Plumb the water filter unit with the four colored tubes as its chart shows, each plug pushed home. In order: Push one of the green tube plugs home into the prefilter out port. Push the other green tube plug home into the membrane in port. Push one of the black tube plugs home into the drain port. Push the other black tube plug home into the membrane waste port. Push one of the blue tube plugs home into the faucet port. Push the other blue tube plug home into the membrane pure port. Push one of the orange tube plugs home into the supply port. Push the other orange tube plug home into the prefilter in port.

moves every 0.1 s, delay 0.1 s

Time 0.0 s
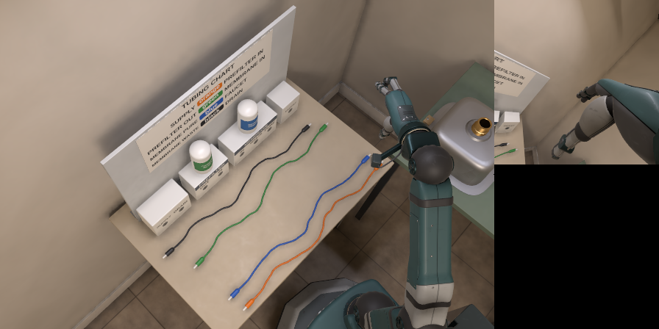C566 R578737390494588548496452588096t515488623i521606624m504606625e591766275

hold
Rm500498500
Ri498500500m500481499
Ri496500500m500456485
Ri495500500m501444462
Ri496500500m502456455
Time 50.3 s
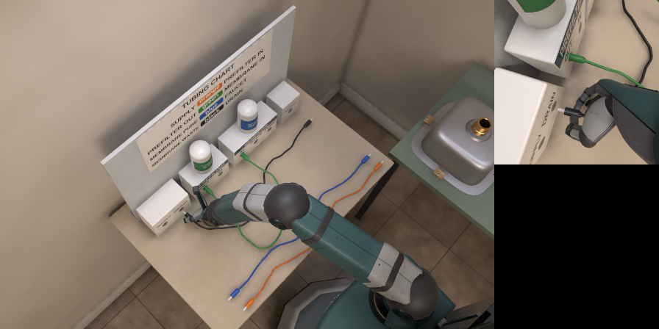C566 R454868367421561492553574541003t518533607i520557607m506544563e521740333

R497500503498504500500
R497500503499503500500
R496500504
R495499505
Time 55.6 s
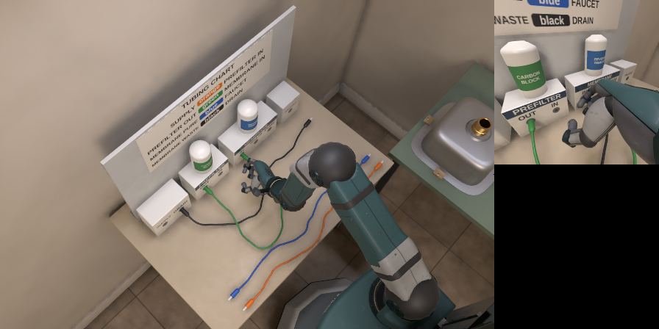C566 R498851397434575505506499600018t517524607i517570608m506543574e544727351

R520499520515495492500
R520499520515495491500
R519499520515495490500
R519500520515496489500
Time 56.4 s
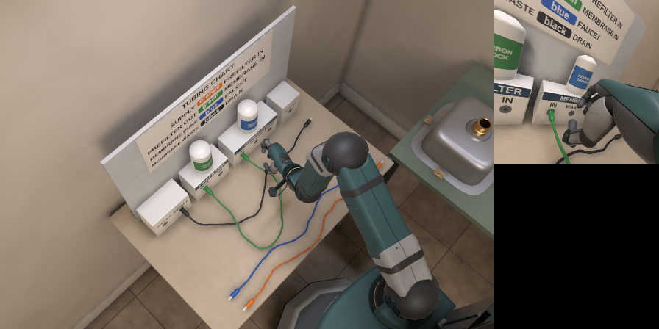C566 R516851415457585532485458590018t517524607i517570608m506543574e553732359

R520502520512497486500
R519501521511497485500
R519501521510497485500
R520502521509497484500
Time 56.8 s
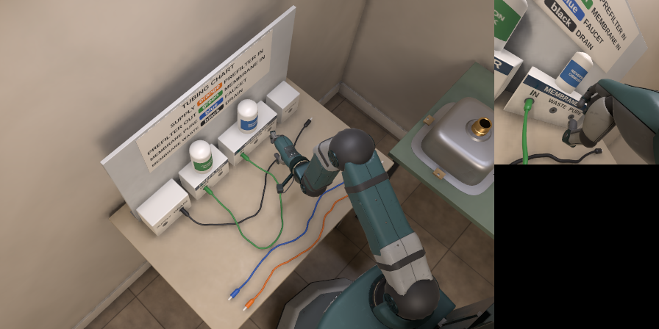C566 R524851424474586545470449581018t517524607i517570608m506543574e557735363

R519504521508497483500
R519504521506497483500
R519505521504497482500
R519505522502497482500
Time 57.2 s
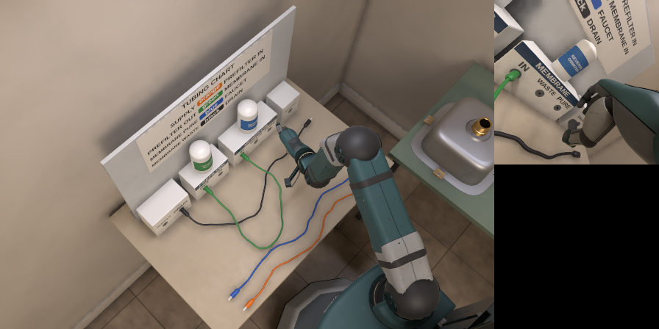C566 R533853433493585553453450573018t517524607i517570608m506543574e561736365

R519506522500496482500
R519506521498496482500
R518506521497495482500
R518507521497495482500
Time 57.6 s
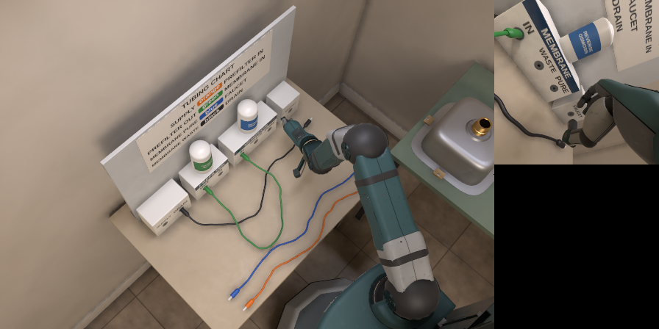C566 R542856443513584552437466570018t517524607i517570608m506543574e565737367

R519510521498494483500
R517517521498494484500
R515524520497494485500
R511524515497495489500
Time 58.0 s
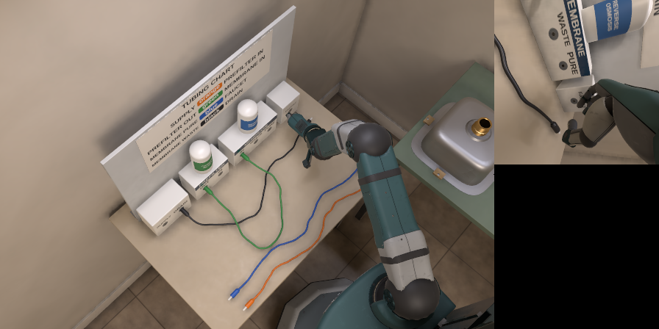C566 R550862452530581551425486565018t517524607i517570608m506543574e569741370

R507520510498497493500
R504511504
R501504501500499499500
hold
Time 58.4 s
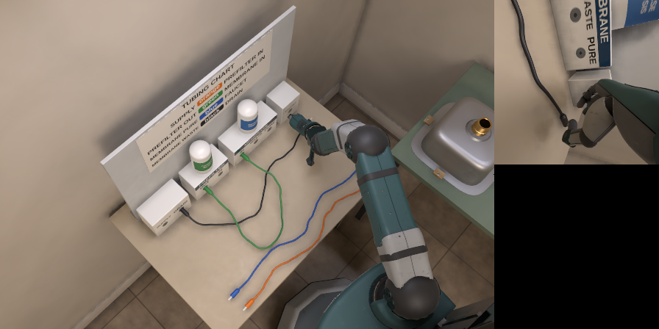C566 R553869455535579550422495562018t517524607i517570608m506543574e570749372

hold
hold
R500499500
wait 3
R503507505501501500500t501505500i501495500
R506513509
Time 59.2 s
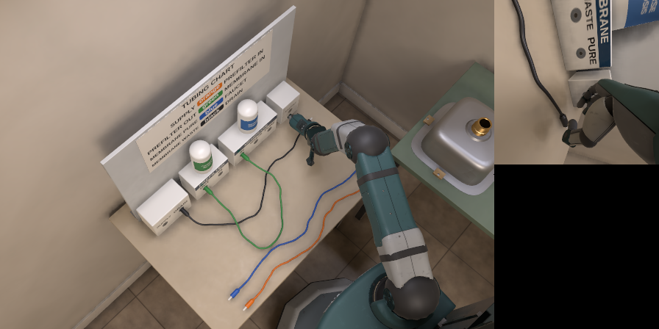C566 R553869455535579550421495562018t517524607i517570608m506543574e570749372

R507516511501501500500i500495500
R507515510501501500500t500502500i500495500
R506514508500501500500t500501500i501495500
R504511506500501500500t499497500i501495500
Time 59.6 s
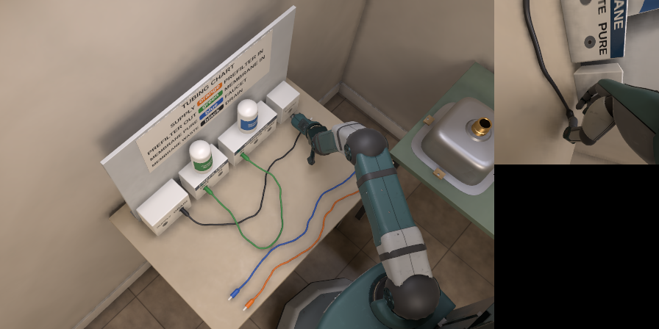C566 R556875459536578551423495563010t518529607i518564608m506543574e571756374

R502505503i500495500
Ri500495500
Ri500495500
Ri501495500
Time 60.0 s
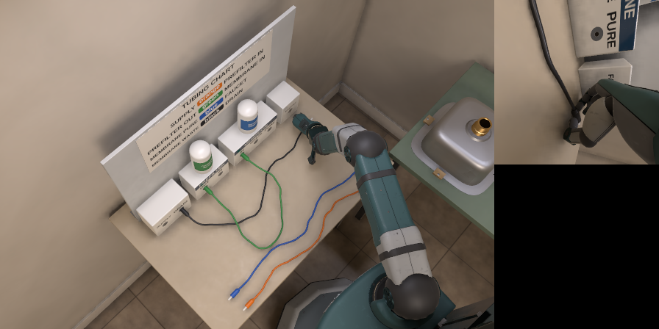C566 R557878461536578550423495564009t517527606i518558608m506543574e572760375

Rt500499500i501495500
Rt501503499i501498498
Rt501507498i501495497m500500498
Rt501509497i501495496m500500497
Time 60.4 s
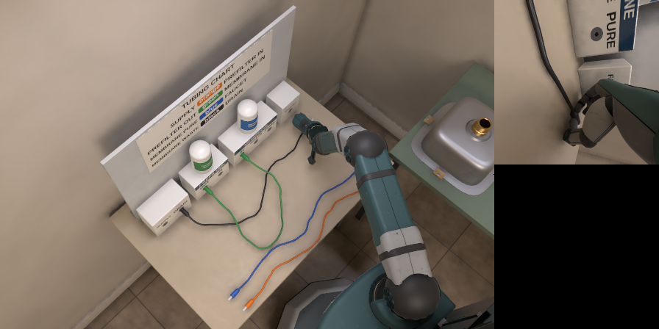C566 R557878461536578550423495564008t517526607i519554608m506543574e572759375

Ri501493497
Rt500506497i501490495m500500497
Rt500504497m500500497
R500496500500498498500t500506496i502487492m500500497
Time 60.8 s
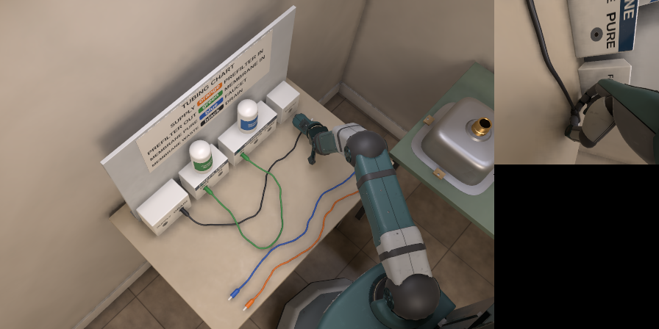C566 R557877461536578550423495564004t518531607i518556609m506544571e572759375

R499488500499496495500t501508495i503486491m500500497
R497483497499494492500t500506495i502487492m500500497
R494482493498491490500t500503497i500490494m500500497
R490487490498489489500m500500497
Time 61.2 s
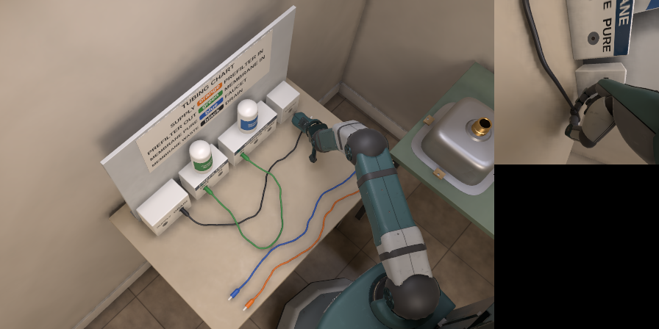C566 R556873460539576552419500559003t518532607i521556609m506544567e571755374

R488492487498488488500m500500497
R486496485498487488500m500501498
R486498484498486488500
R485499483498486488500
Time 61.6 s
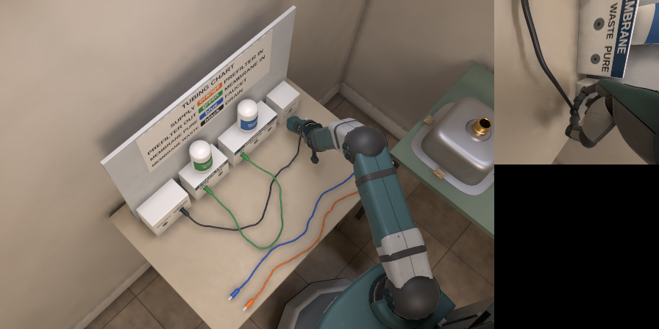C566 R552869455542571557412517544003t517532607i523556609m506544564e568748372

R485499483498486489500
R485499484498486489500
R485499484498486489500
R486499484498486489500
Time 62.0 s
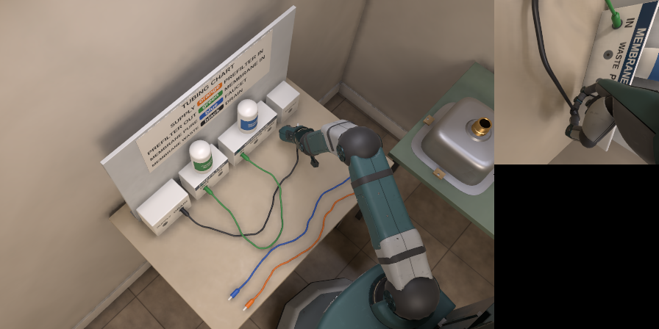C566 R545868448541565564409534524003t517532607i523556609m506545563e564745370

R486499484499486489500
R486499483499485490500t502502498i498490493m500501499
R485499483498485490500
R486499484498485490500
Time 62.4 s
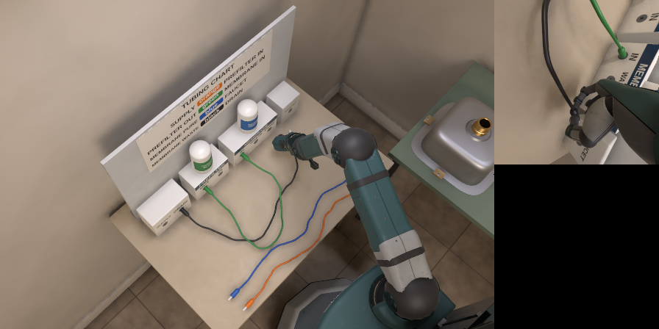C566 R539868442536560571413548503003t517532607i523556609m506545563e560742367

R486499485499485490500
R487499484499485491500
R487499483499485491500
R486499485499485491500
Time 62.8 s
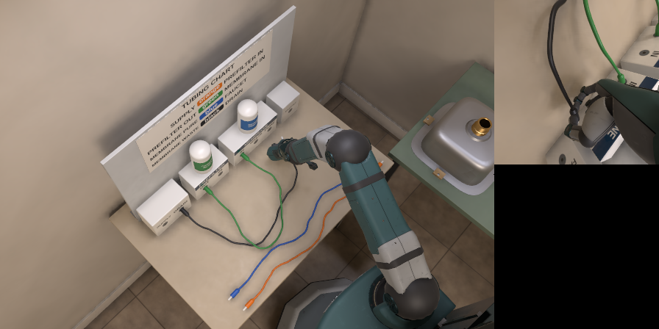C566 R532867435528557577422561483004t519532607i523555609m506546562e556740365

R486499487499485491500
R486501488499485492500
R487502490499486492500
R487503493499487493500
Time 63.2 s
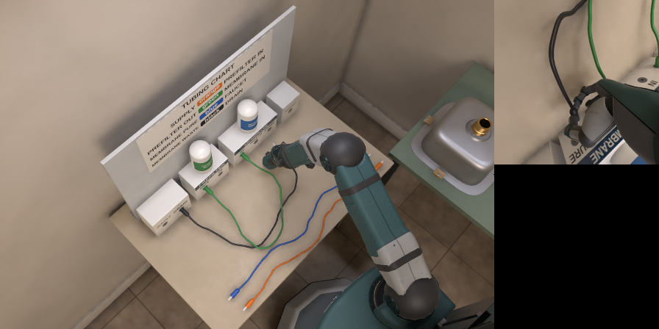C566 R526867430517555582437570466004t519532607i523555609m506546562e552738362

R486503496499488494500
R485503501499490495500t500506497i498490495
R485502506499493497500
R489501507500497499500t500507496i498489494
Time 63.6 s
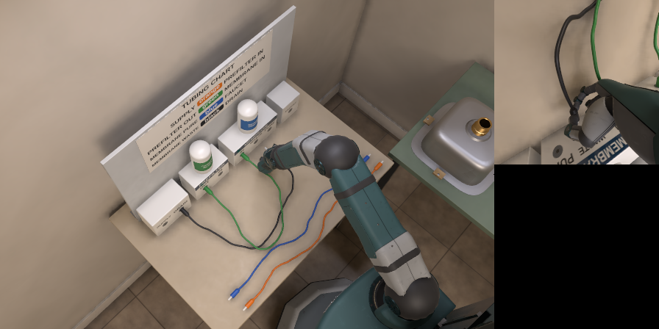C566 R520868428508555583451575455004t519532607i523555609m506546562e549740361

R495500504500499500500i497489494
hold
hold
R500500500
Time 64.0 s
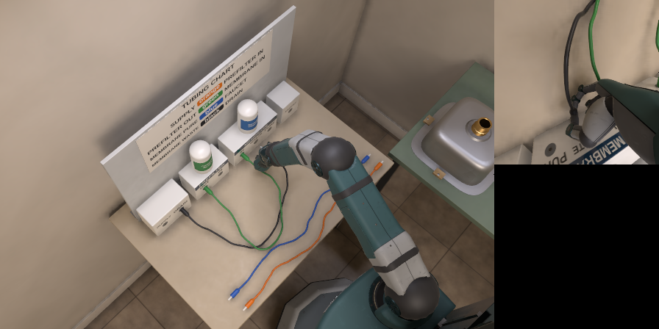C566 R517869430506555583453575454003t517533607i525556610m506546562e548741361

hold
hold
hold
hold
R499499502502500501500
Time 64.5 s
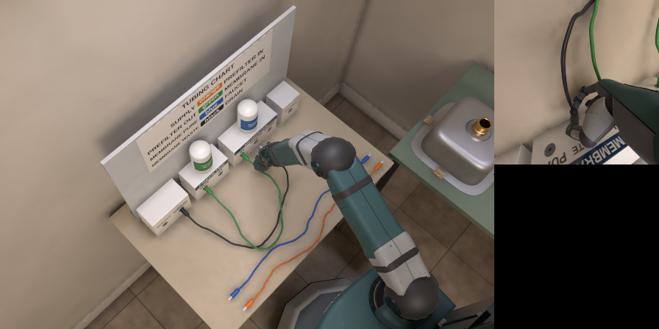C566 R517869430506555583453575454003t517533607i524556610m506546562e548741361

R498497503504500502500
R497496503505500503500
R496496503505500503500
R496497504504501503500
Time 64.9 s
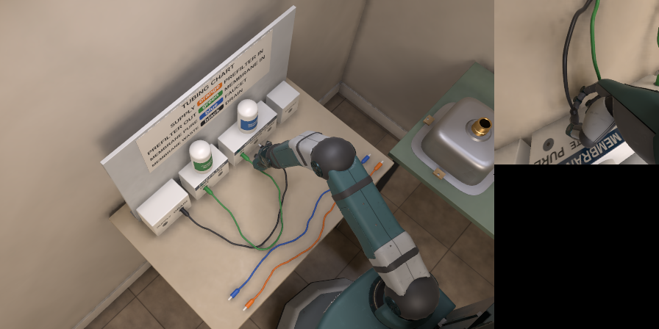C566 R515867431504550586451576458003t517533607i524556610m506546562e548741361

R496497504503501503500
R495499505502500502500
R495500505
R496501505
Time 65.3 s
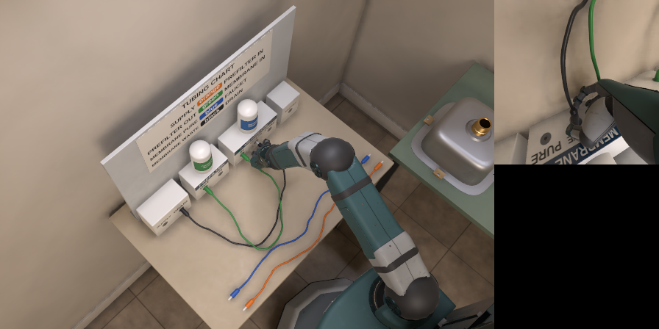C566 R513866433503547588448576461003t517533607i524556610m506546562e547742361

R498502505t501506496i497488493
R499502504501500500500t501508495i497486492
Rt501510495i498485491
Rt501511494i498483490
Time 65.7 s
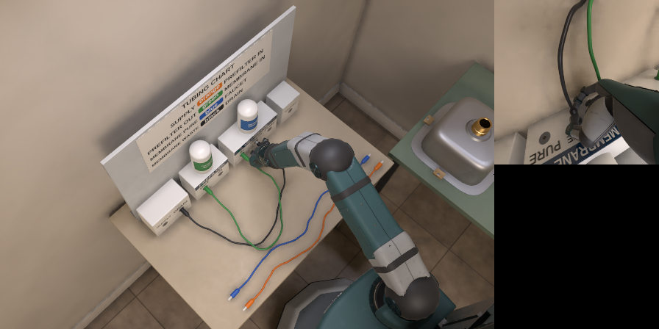C566 R513867434502547588448576461003t518533607i522556610m506546562e547743361

Rt502513493i501481488
Rt502515491i504479485
hold
R500499504500501500500t502519488i505476482m500499501
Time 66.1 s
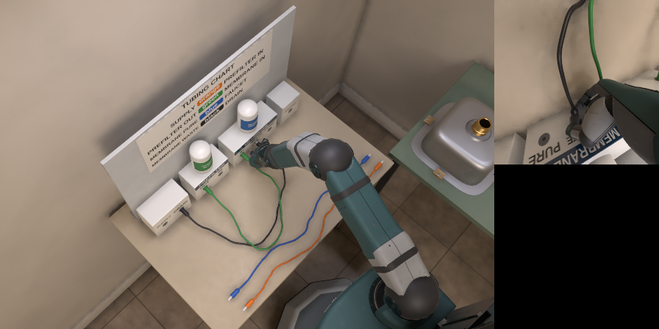C566 R512867433502547588448576461004t517533607i518557611m506545562e547743361

R500498504499502500500t504527480i508470472
R500497505498503500500t504529478i508468470
R500497507497503499500
R500497508497502499500
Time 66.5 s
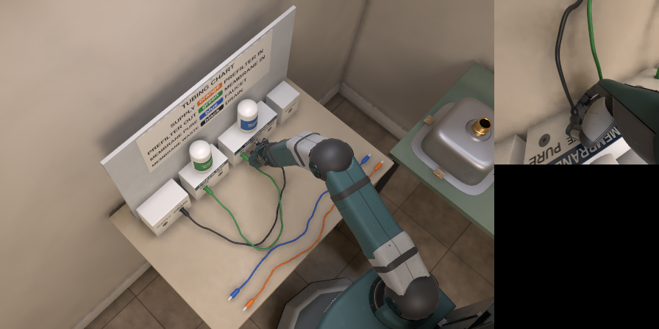C566 R512867434504550587448575459003t517533607i518557611m506545563e547743361

R499498508497500498500
R497498509497497496500
R495498510497495494500
R494497512497494494500
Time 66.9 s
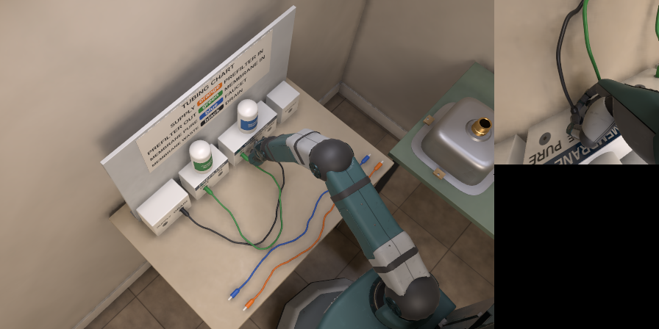C566 R512867435505554584453575454002t517534606i519558611m506545563e547744361

R492497514498495495500
R492497514498496497500
R491496516
R491496517
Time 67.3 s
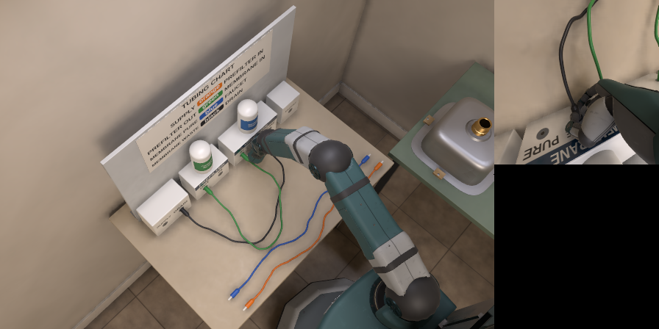C566 R511867437503558582462576448001t520536604i518560610m506545563e547746362

R492497514501500500500t501525483
hold
hold
R497497505t500517489i506471480
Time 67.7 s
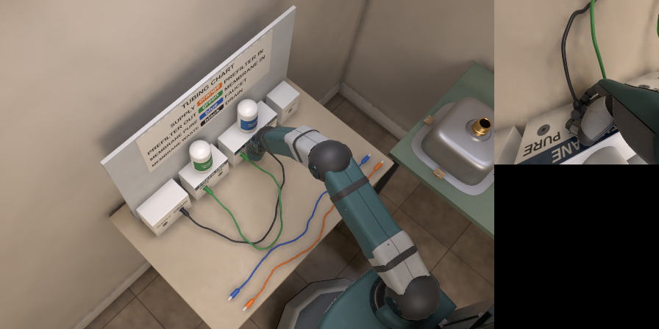C566 R511867439503558581463576447000t521539603i518560610m506545563e547748363

R500499502500501500500t500506497i502488495
R501500501t500499500i500501500
R502500500t500497500i499504500
R506500496t500496500i499505499
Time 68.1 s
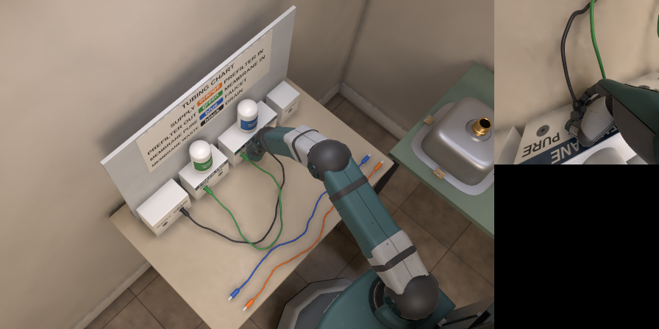C566 R511867438503558582463576447000t521537603i519561611m506545563e547747362

R509499491t498492502i499505497m500499505
R510498489t497492503i500503497m500500506
R509499490t497496502i500501498m500500506
R505500495t498500501i500499499m500500506
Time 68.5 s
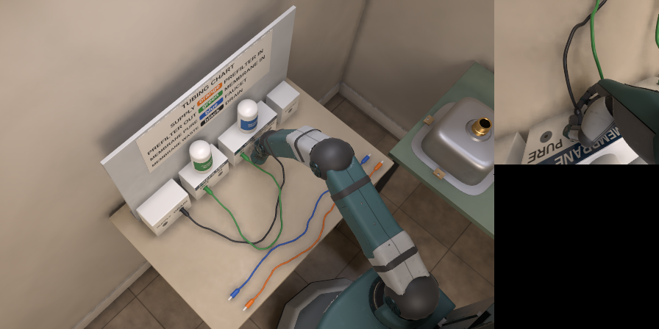C566 R514867435503558582462576447011t519529605i518566608m506544568e548744362

R502500498m500499505
hold
Ri500499500m500500502
Rt499494500i499505500
R501498498
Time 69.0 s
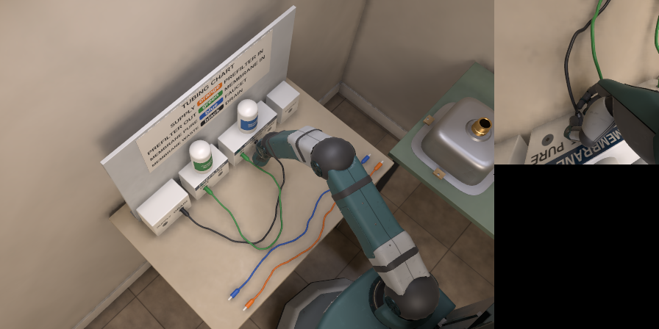C566 R515867434503558581462576447009t518530606i518565607m506543573e548743362

R501496494
R501491487500499500500t500498501
R503485480500499501500
R510477475501504503500
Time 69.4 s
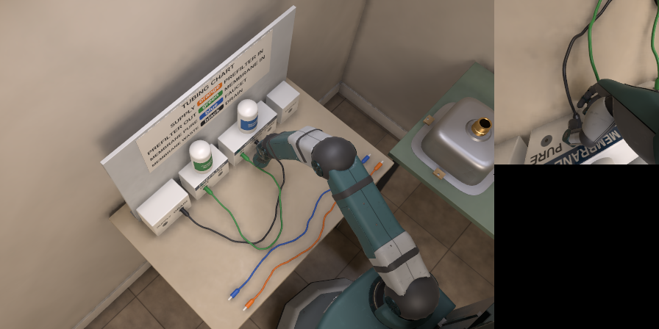C566 R515865431503558581462576447017t517525606i517570608m506544574e548740360

R518472473501510506500
R524475478501514508500
R527482487501516508500
R529491494501516508500
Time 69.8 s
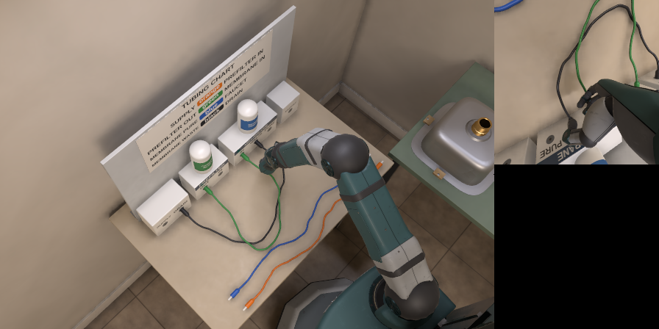C566 R522855420508557582450574454017t517524607i517570608m506544574e552726355

R530496498501516508500
R530497500501517508500
R530498500501517508500
R529498500502516508500
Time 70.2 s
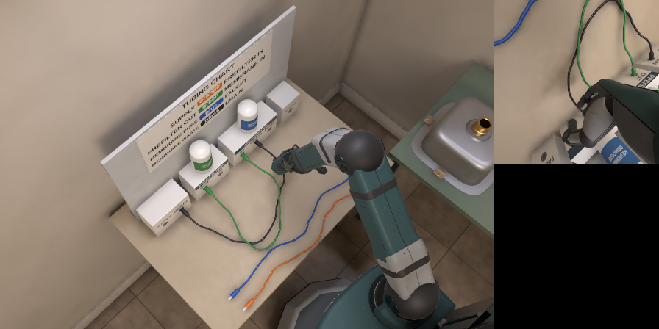C566 R535852418522557579432567470017t517524607i517570608m506544574e558720354

R529498501502516508500
R530499501502516508500
R529500500502516509500
R529501500502516509500
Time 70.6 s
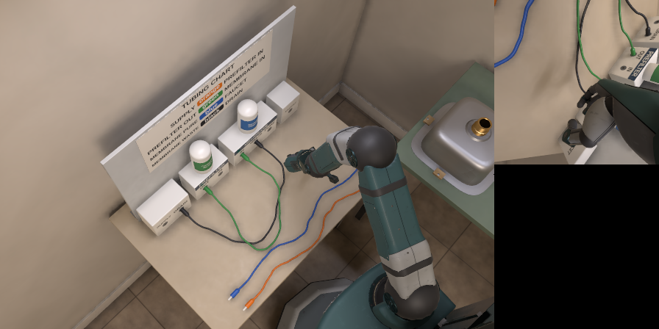C566 R548851418533558574419558490017t517524607i517570608m506544574e564719356

R529501501502516509500
R529502501502516509500
R529502500502516509500
R529503500503516509500
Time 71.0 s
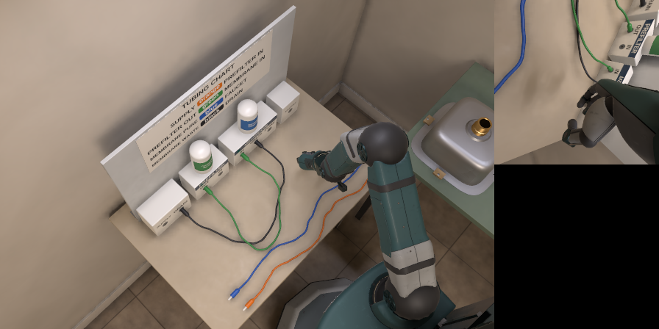C566 R560852417542561567413547513017t517524607i517570608m506544574e570719358

R529504500503515509500
R529505501503515509500
R529505501503515509500
R529505500503515509500
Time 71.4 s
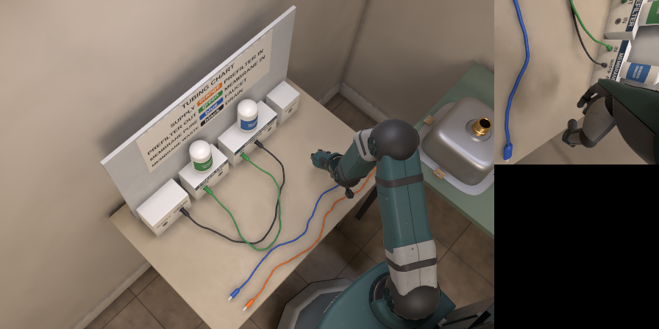C566 R573853417549565559413534535017t517524607i517570608m506544574e576721361

R529506500504515509500
R529506501504515509500
R529507501504515510500
R528508501504515510500
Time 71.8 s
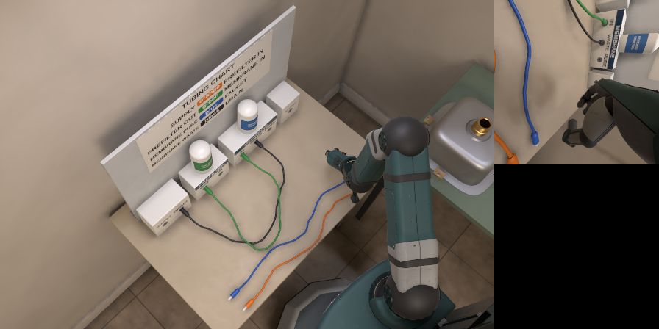C566 R585856417552569551419520556017t517524607i517570608m506544574e583724364

R527511502505515510500
R525518505505514509500
R521523508505512509500
R515522508504509507500
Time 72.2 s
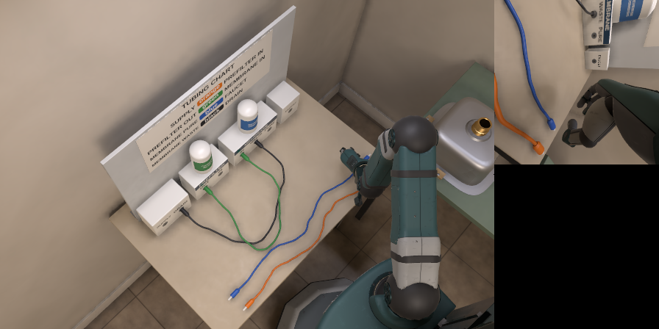C566 R596862417552574544432504573017t517524607i517570608m506544574e590731368

R509518506503506505500
R504510503502503503500
hold
hold
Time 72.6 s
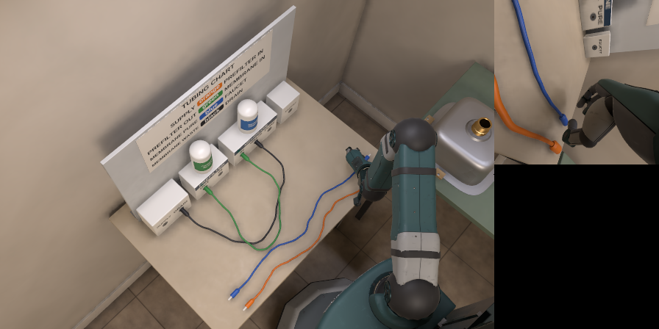C566 R600869420550576542440495580017t517524607i517570608m506544574e594740372

hold
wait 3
R505506503500501500500t500505499i500495500
R509512507500502500500
R510515508t500505500
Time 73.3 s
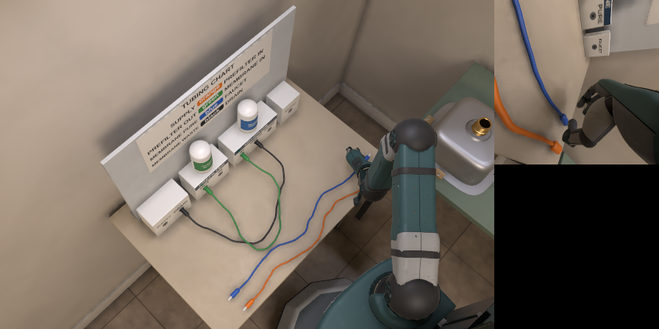C566 R601870420550576542441495580017t517525607i517569608m506544574e594741373

R509514507499502500500i500495500
R508512506i500495500
R506510505500501500500t500497500i501495500
Rt500496500i501495500
